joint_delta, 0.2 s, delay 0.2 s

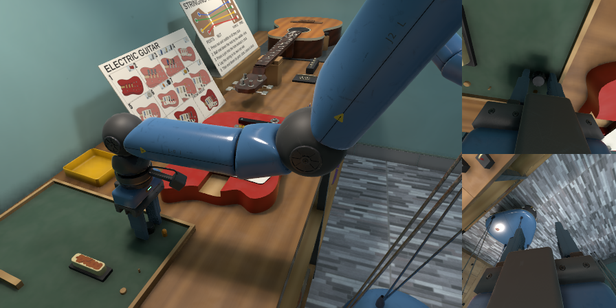R joints 32 -4 116 0 -112 -29, 355 -386 114, 1 0 -100, -5 -100 0, 60. L joints 26 19 71 0 -90 -4, 503 418 24, 0 0 -100, 37 -93 0, 36. Torso joints 771. Base. Camera 8 630 529, 61 -57 -55, -70 -71 -4

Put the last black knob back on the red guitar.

L500500500500500500464 B500500500
